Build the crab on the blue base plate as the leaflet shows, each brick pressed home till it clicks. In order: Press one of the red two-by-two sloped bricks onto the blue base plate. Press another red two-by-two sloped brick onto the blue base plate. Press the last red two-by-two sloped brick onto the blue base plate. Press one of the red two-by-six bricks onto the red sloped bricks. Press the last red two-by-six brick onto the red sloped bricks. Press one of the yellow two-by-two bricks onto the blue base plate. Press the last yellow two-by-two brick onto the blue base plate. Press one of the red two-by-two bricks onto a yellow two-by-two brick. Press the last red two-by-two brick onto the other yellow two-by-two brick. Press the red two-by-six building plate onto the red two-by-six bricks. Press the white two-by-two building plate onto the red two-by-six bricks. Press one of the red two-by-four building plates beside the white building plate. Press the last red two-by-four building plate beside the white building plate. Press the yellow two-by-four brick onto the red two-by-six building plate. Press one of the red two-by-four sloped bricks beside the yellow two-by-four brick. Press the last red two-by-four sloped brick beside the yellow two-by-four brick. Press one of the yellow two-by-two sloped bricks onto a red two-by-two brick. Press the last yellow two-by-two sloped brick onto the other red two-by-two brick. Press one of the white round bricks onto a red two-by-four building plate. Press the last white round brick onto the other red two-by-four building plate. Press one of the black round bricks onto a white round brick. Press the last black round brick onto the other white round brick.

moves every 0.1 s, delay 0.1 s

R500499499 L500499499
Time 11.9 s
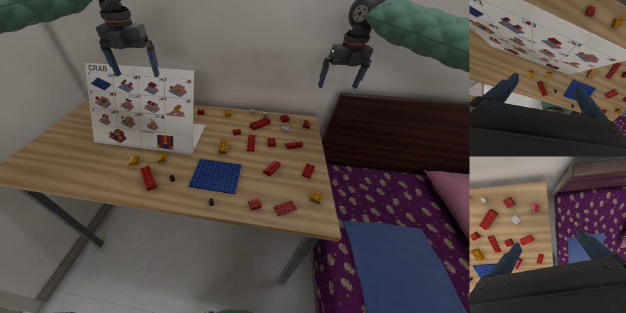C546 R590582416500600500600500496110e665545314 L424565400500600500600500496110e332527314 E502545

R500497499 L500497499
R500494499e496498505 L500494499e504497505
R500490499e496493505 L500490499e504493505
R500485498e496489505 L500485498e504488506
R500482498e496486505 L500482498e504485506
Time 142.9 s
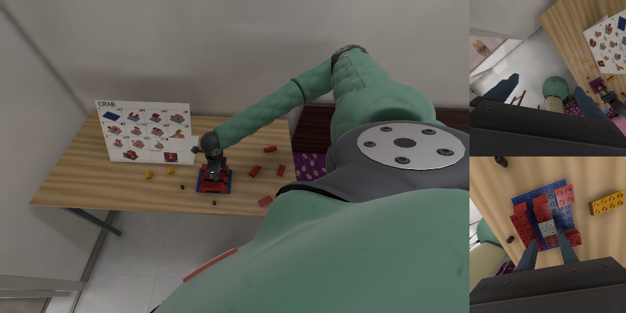C555 R482689358500600500517500599040e590583394 L331562311500600500578500563110e318524186 E461554

R540501482500520500500e531498487
R539504482500520500500e531498487
R539505483500519500500
R540506483500520500500
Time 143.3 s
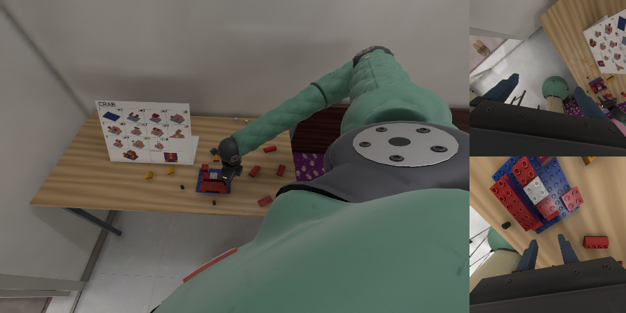C555 R498690351500600500544500590040e604581389 L330562311500600500578500563110e317524186 E461554

R539506482500520500500
R538506482500519500500
R539506482500519500500
R539507482500520500500
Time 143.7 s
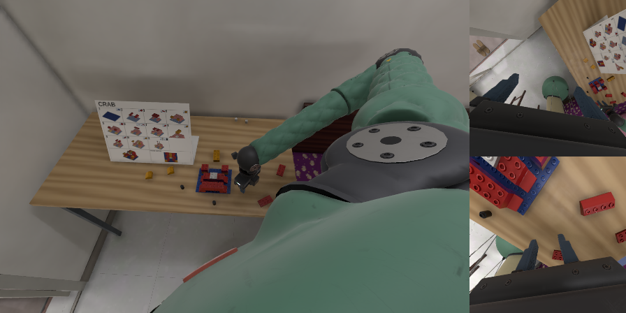C555 R514693344500600500568500574040e618579381 L330562311500600500578500563110e317524186 E461554

R538508482500519500500
R536508484500518500500
R529506487500515500500
R521504489500511500500
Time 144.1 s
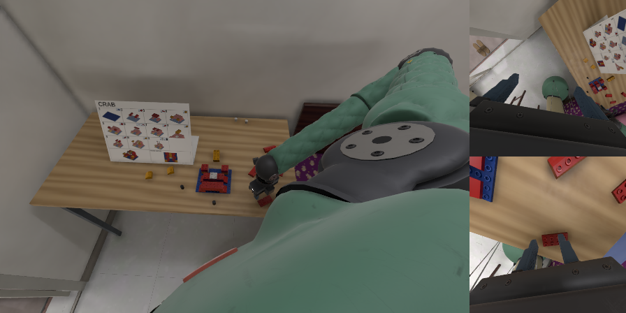C555 R529697338500600500585500552040e629576374 L330562311500600500578500563110e317524187 E461554

R511501493500506500500
R505500497
hold
hold
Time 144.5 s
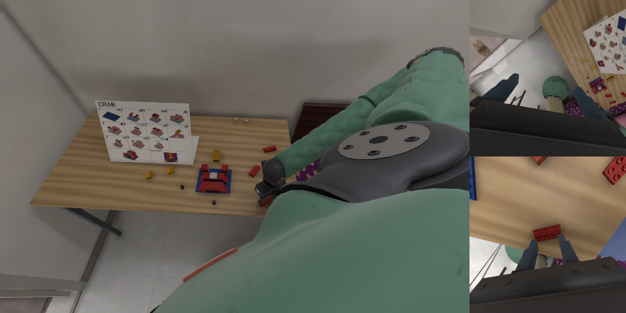C555 R534698336500600500589500546040e633574371 L330562312500600500578500563110e317524187 E461554

hold
hold
hold
R500499498
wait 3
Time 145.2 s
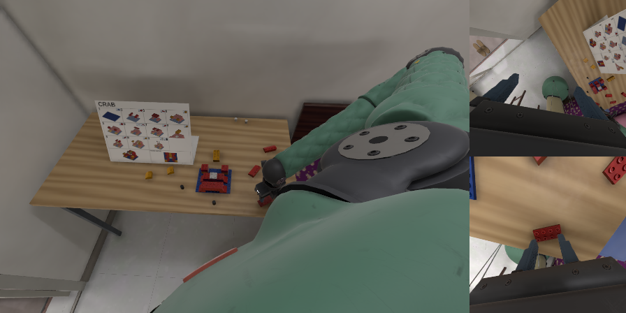C555 R533698335500600500589500546040e633574371 L330562311500600500578500563110e317524187 E461554

R500498499500500500526
hold
R500499499
hold
R500504499e493502506
